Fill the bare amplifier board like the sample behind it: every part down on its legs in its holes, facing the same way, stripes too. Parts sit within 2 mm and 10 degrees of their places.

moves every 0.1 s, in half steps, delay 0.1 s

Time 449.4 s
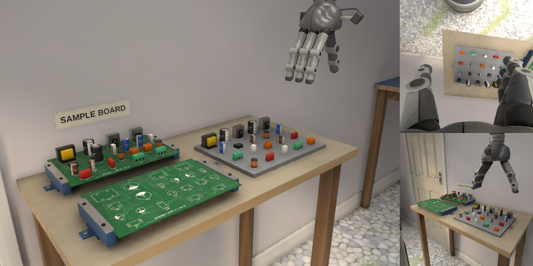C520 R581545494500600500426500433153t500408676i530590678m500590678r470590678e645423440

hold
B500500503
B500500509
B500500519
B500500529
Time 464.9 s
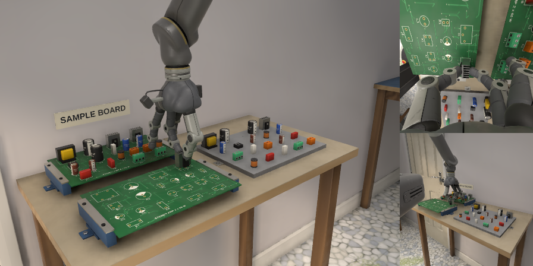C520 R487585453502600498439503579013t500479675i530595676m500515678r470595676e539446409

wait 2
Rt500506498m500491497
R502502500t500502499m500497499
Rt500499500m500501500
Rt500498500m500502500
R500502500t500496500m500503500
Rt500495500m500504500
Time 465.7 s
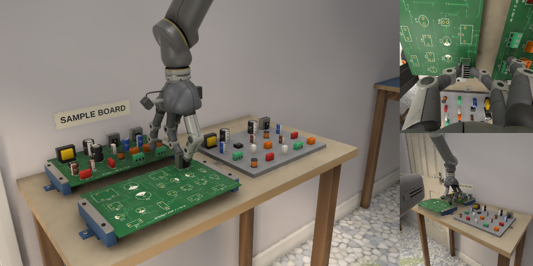C520 R488586453502600498439503579017t500478675i530595676m500517678r470595676e538446409

hold
hold
R502486500t500501500i500514493m500503500r500514493
R507470504t500501500i500517491m500503500r500517491
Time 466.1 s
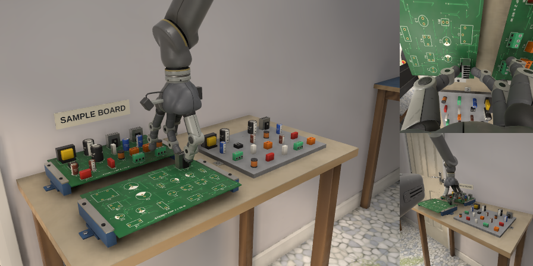C520 R487586453502600498439503579025t500473676i530595676m500521678r470595676e538446409

R530458513i500517490r500517490
R558454526i500516489r500516489
R589470541500500500500i500513490m500501500r500513490
R609490552i500510492r500510492
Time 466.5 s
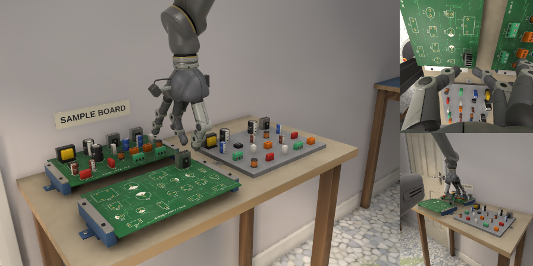C520 R494578456501600498439502579026t500474675i530614666m500523678r470614666e544439409

R619498555500500500500
R621500555i500504496r500504496
R621500555i500504496r500504496
R619500555502500500500i500504496r500504496
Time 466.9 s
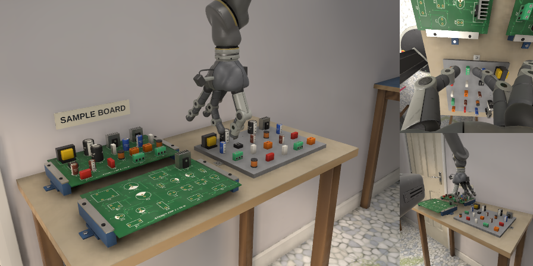C520 R520576468501600499439502579027t500474675i530621660m500524678r470621660e555430418

R619500555i500503497r500503497
R621502555
R619516555
R615532554i500503497r500503497
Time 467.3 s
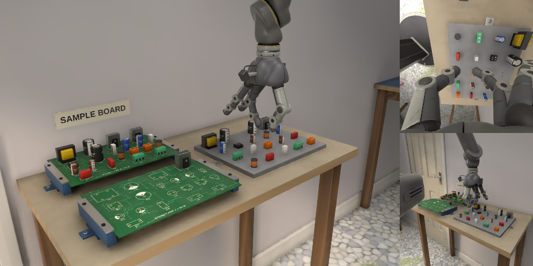C520 R547577480500600499439500579027t500474675i530621661m500524678r470621661e567426429

R600552546
R578562535502500500500
R543550518i500503497r500503497
R515528506
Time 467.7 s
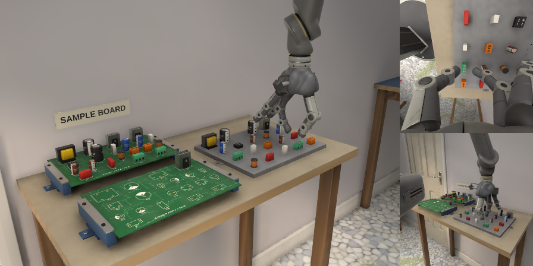C520 R569587490500600499439500579027t500474675i530619662m500524678r470619662e575431445

R502510500i500503497r500503497
Ri500503497r500506494
Ri500503497
Ri500503497r500507494
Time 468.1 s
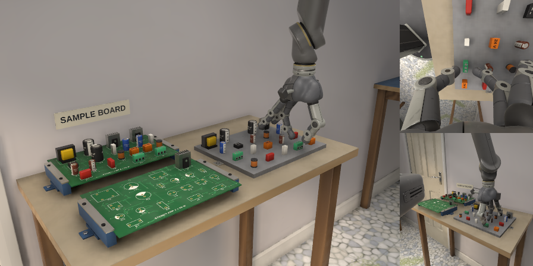C520 R571591491500600500439500579027t500474675i530617663m500524678r470618663e576433448

R500502500t500503500i500508493m500496500
R500514500t500504500m500495500
R500526502m500495500
R500524502t500504500m500495500
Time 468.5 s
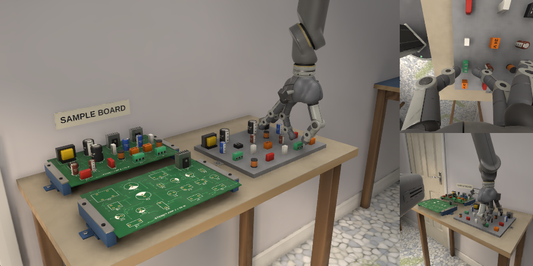C520 R571592491500600500439500579023t500476675i530619662m500522678r470624658e575434449

R500514500t500504500m500495500
R499504498t500504500m500495500
Rt500504501m500495500
R500500500t500504501m500495500
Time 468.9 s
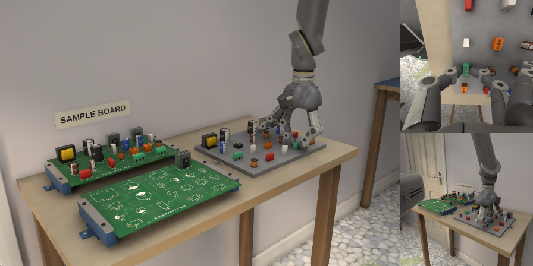C520 R571596491500600500439500579013t500480675i530622660m500516678r470625657e575436452

Rt500501500m500497499
Rt500503498i500501499m500493497r500498502
Rt500507496i500497503m500488494r500494505
R500500500t500508496i500493506m500488494r500490508
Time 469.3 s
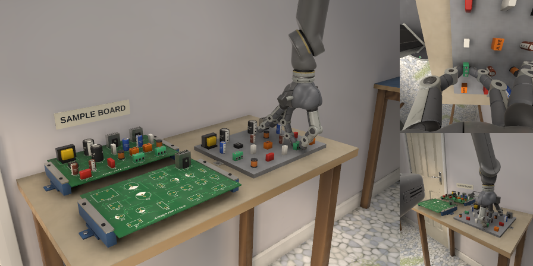C520 R571596491500600500439500579010t500481676i530621660m500514678r470625657e575436452

R500490500t500509497i500491507m500487495
R497474495i500492506r500492506
R482446481i500493505r500492505
R465422465r500492505
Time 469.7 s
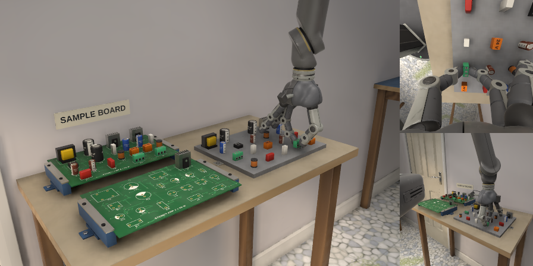C520 R570593491500600500439500579008t500482675i530613667m500513678r470615665e575434450

R443422444i500496503r500492505
R426436423i500496502r500492505e474460399
R415464414i500498501r500492505
R414488412r500492504
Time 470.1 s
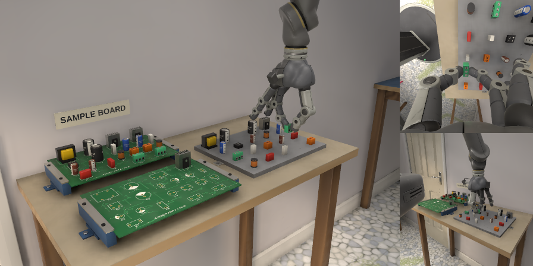C520 R559577479499600500439499579008t500482675i530608670m500513678r470605671e573423430

R415498414i500496502
R415500416
R415500414i500495503r500496501
R416500412i500495502r500497501
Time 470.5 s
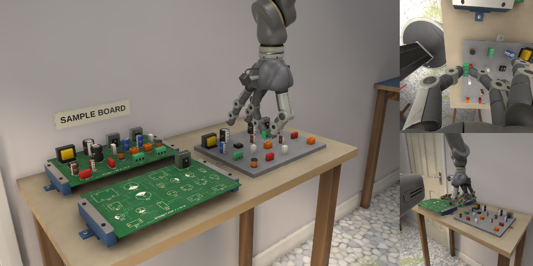C520 R540575460500600500439500579008t500482675i530604672m500513678r470597675e565422415

R416500412
R415500414
R415500414i500496502
R415504414
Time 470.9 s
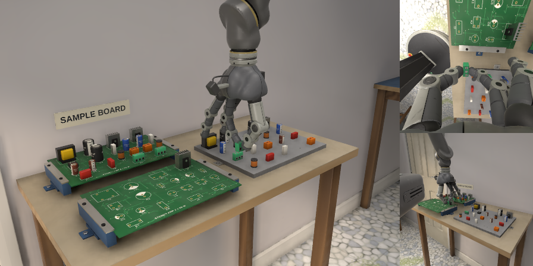C520 R520575441500600500439500579008t500482675i530599674m500513678r470594676e559424402

R415514414
R419528417
R434542433
R452550452
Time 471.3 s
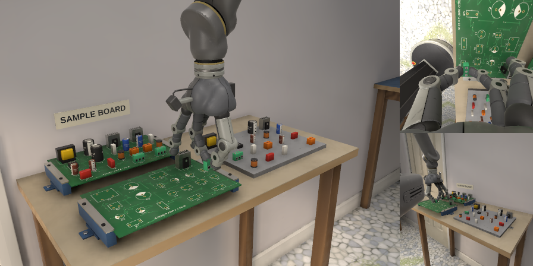C520 R502579422500600500439500579008t500482675i530595676m500513678r470594676e551430390

R475540476
R493524494
R500508500
hold
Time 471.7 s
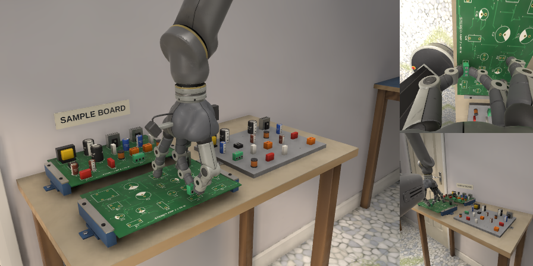C520 R495587415500600500439500579008t500482675i530595676m500513678r470594676e544437387

hold
hold
hold
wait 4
R500502500502500500500
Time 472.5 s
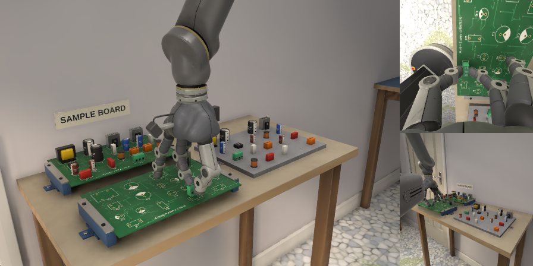C520 R495587415500600500439500579008t500482675i530595676m500513678r470594676e544437387

R502502499507500506500
R503502497508500508500
R503500497
R500502500
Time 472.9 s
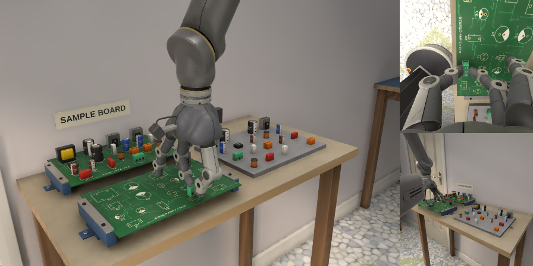C520 R495588414496600504439494579008t500482675i530595676m500513678r470594676e545436385

R500506502
R502508500
R502508499
R500506500
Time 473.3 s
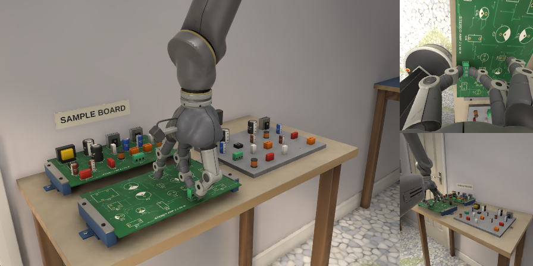C520 R495589414496600504439494579008t500482675i530595676m500513678r470594676e544437385

hold
R500500500
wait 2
R500500500t500505498m500493497
R500502500t500501500m500499500
Rt500499500m500501500
Rt500497500m500502500
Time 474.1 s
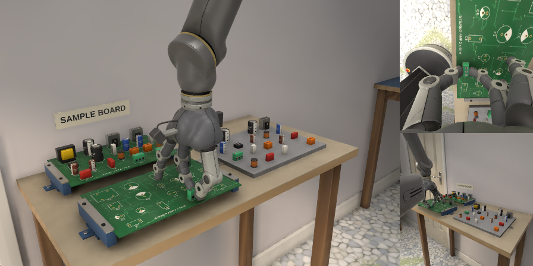C520 R495590414496600504439494579009t500482676i530595676m500514678r470594676e544437385

Rt500496500m500503500
Rt500492500i500507497m500509500r500507497
Rt500492500i500517491m500509500r500516491
Rt500495500i500521487r500517491
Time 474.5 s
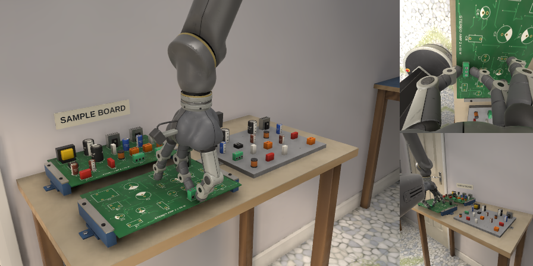C520 R495590414496600504439494579020t500477676i530599675m500520678r470597675e544437385

Ri500518488m500503500r500516490
R500496500i500513490r500514490
R503484505500502500500i500509492r500512490
R509472514500510500500r500509493
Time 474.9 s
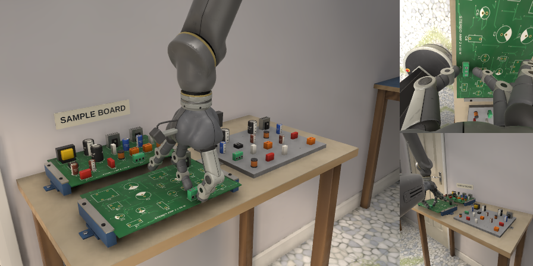C520 R495589414496600504439494579028t500473676i530620661m500524678r470617663e544437385

R527458543500528498500i500503497r500506496
R546452576499548498500i500505496
R557468600496562499500i500505496
R564490612496570499500i500505496
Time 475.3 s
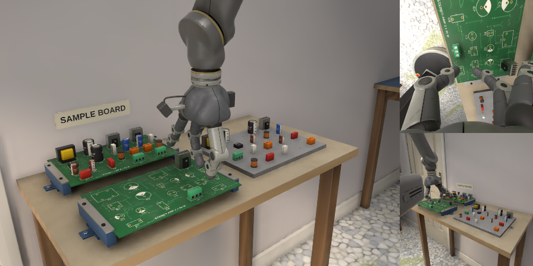C520 R503580427498600504463495593028t500473676i530622660m500524678r470624657e549432387

R566500614498572500500r500501499e493508539
R570500615499574498500i500501499r500502498
R568498614498574500500
R566500614498572500500
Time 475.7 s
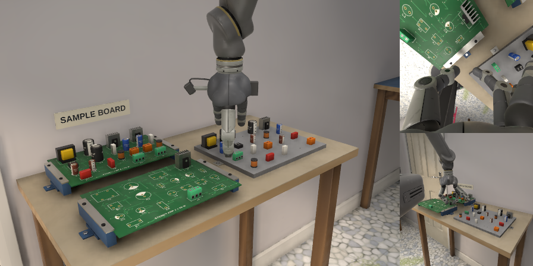C520 R518580452500600502519498598028t500473676i530625657m500524678r470623659e549432397

R568508614498572500500
R567516610500570502500
R558530596500560502500r500503497
R544542574500546500500
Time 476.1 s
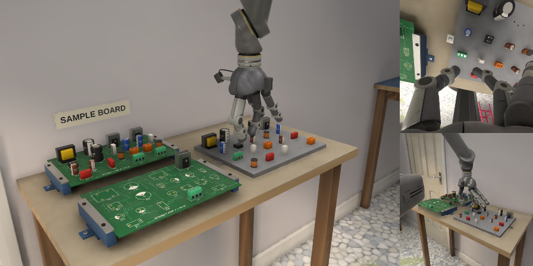C520 R533582477500600500568500574028t500473676i530625657m500524678r470623659e546438411

R523538542500526500500
R509522514
R502508500502500500500
R500502498
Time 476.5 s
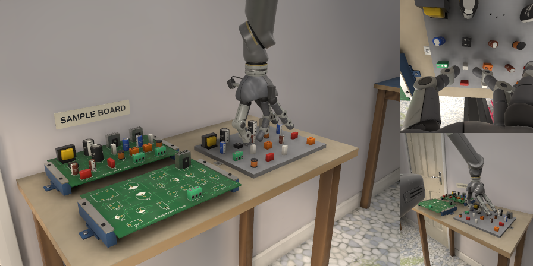C520 R537589485500600499579500561028t500473676i530625657m500524678r470622659e542445421

hold
hold
R500514500t500504500m500495500r500502498
R500528500t500505500
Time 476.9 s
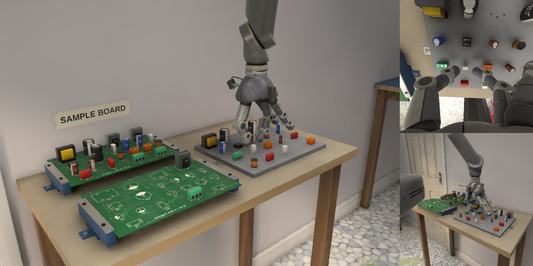C520 R537590485500600500579500561028t500473676i530625657m500524678r470622659e542445420

R500526500m500495500
R500514498t500505500m500494500
R500504498t500505500m500495500
Rt500505500m500495500
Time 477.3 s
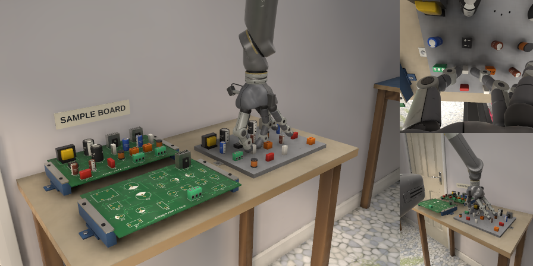C520 R537594485500600500579500561016t500479676i530625657m500518678r470621660e541448423

Rt500505500m500494500
R500500500t500501500m500498499
Rt500503499i500498502m500493497r500502498
Rt500506497i500494505m500489495r500498502
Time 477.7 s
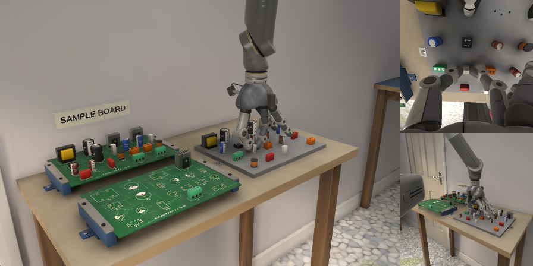C520 R537594485500600500579500561011t500481676i530625657m500515679r470621660e541448423

Rt500508496i500493506m500486494r500494505
R500488500i500492506m500487495r500492506
R497472497500498500500t500508497i500492506m500486495r500491506
R482444481500486500500i500492506r500493505
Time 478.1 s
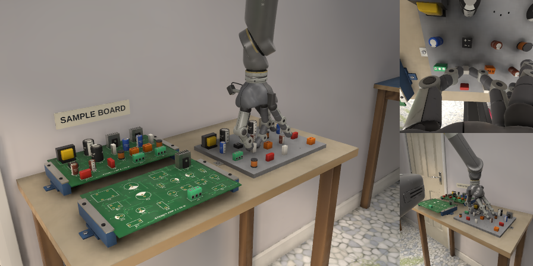C520 R537592485500600500579500561009t500482675i530617663m500514678r470615666e541448422

R461422464500472500500i500492505r500492505
R438422442500454500500i500492505r500492505
R417438425500440498500i500492505
R409466417500434498500i500492505r500494503
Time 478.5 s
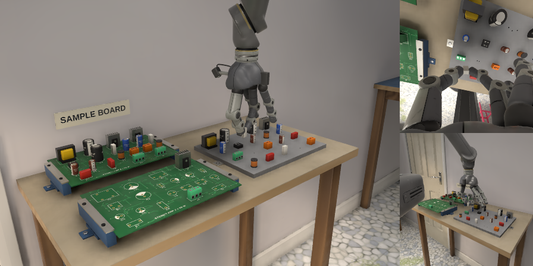C520 R527577475499600500559500580009t500482675i530608670m500514678r470605672e546437412

R407488416498432500500i500492505r500495502
R409498417498434500500
R409500417500434500500i500496502r500495502
R407502415500432500500r500495502
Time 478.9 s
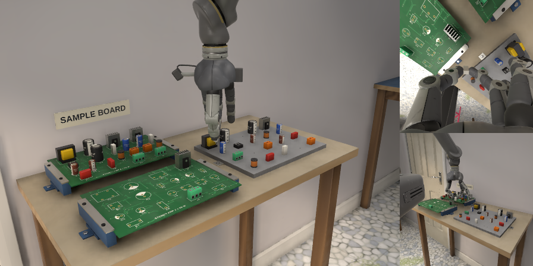C520 R506574456500600500512500599009t500482675i530599675m500514678r470599674e547434401

R409502417498434500500
R410512419498434500500i500499500
R414526420500436502500
R428544432500448502500i500498501e465542484
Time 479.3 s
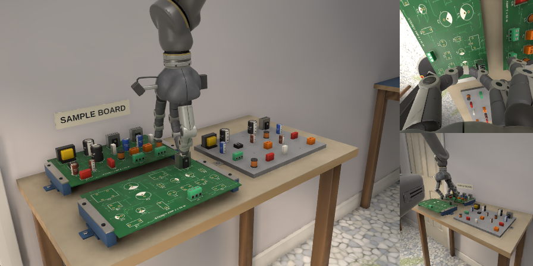C520 R485576438501600500460500592009t500482675i530597675m500514678r470595676e543438395

R446552450500462502500
R471542475500480502500
R491524494500494502500
hold
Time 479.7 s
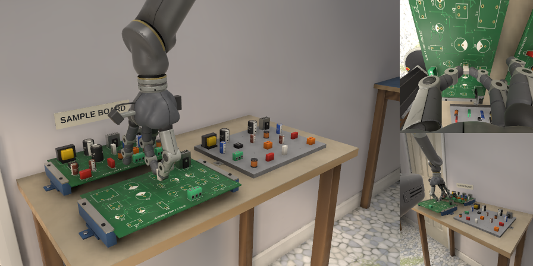C520 R475586428501600501439500579009t500482675i530596676m500514678r470595676e536447392

R500502502500500502500
R500500500
hold
hold
hold
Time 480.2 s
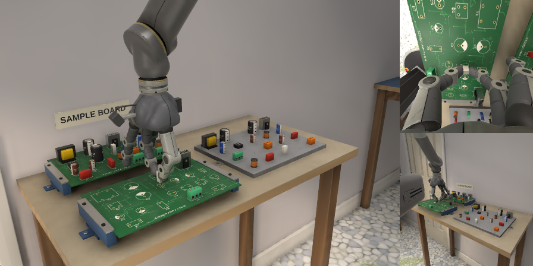C520 R475586428500600500439500579009t500482675i530596676m500514678r470595676e536447393

hold
R500502500501502502500
R500502500503502503500
R500502498
R500504498
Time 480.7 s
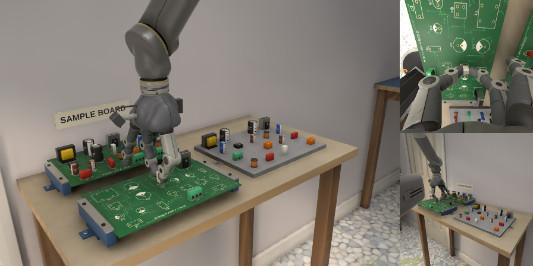C520 R475587428499600502439498580009t500482675i530596676m500514678r470595676e536447392

R500506500
R500508502
R500508500
R500506500
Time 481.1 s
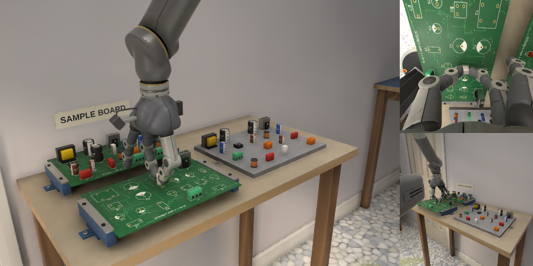C520 R475588428499600502439498580009t500482675i530596676m500514678r470595676e536448392

hold
hold
Rt500506498m500490496
R502502500t500502500m500496499
Rt500499500m500501500
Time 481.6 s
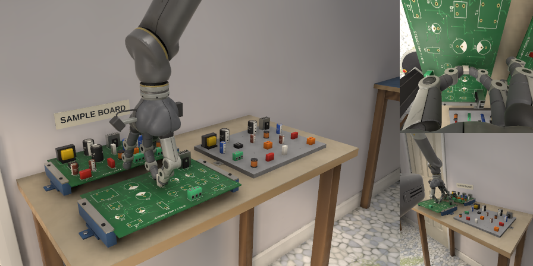C520 R475589428499600502439498580009t500482675i530596676m500514678r470595676e535448392

Rt500498500m500502500
R500502500t500497500m500503500
Rt500496500m500504500
Rt500490500i500514492m500511500r500514493
